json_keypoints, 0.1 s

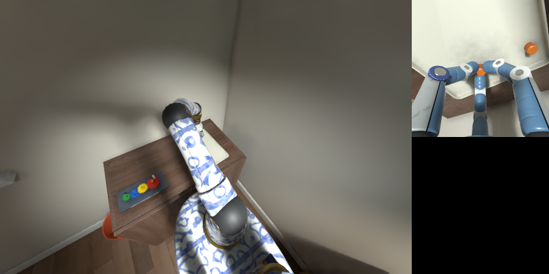R 588 -162 33, 6 -2 -100, 85 53 4, 8, tips 0 -11 145, 11 6 145, -11 6 145. Base. Camera 8 111 754, 57 -34 -75, -51 -86 0
{"arm": {"points": [581.0, -159.8, 152.6, 575.9, -169.6, 32.3, 600.0, -154.5, 33.4], "thumb": [0.0, -11.3, 144.9], "index": [11.0, 6.0, 145.1], "middle": [-11.3, 6.2, 145.3]}, "base": [0.0, 0.0, 0.000]}

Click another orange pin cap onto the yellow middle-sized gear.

{"arm": {"points": [561.3, -111.6, 164.3, 556.3, -120.2, 44.0, 578.0, -106.2, 44.9], "thumb": [0.0, 6.0, 134.6], "index": [-12.0, -6.1, 129.1], "middle": [12.4, -7.2, 128.5]}}
